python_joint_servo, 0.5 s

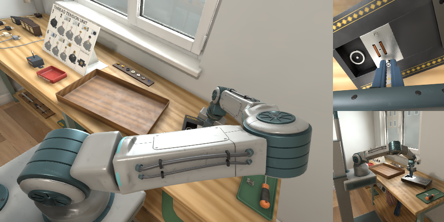R joints 58 70 64 99 -71 63 -150, 569 -157 76, 0 0 -100, 2 -100 0, 7. Torso joints 533. Base. Camera 3 -196 662, 66 29 -69, 55 -81 18
arm.servo_j([1.018, 1.217, 1.117, 1.720, -1.245, 1.092, -2.620])
arm.gripper.move(0.007)
torso.move(0.533)
base.move(0.000, 0.000, 0.000)

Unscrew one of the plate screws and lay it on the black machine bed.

arm.servo_j([1.050, 1.263, 1.134, 1.494, -1.203, 1.182, -2.857])
arm.gripper.move(0.000)
